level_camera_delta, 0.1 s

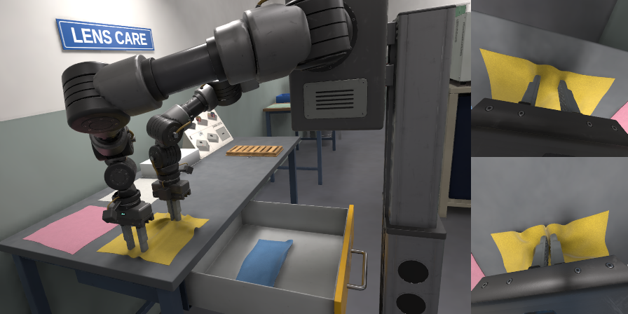R -235 435 891, 0 100 0, 92 0 -39, 6. L -309 430 731, 0 100 0, -92 0 40, 35. Base. Camera 1288, -3 28 96, 99 10 0

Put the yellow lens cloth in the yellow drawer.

R499504501500500500499 L499502499 B500500500
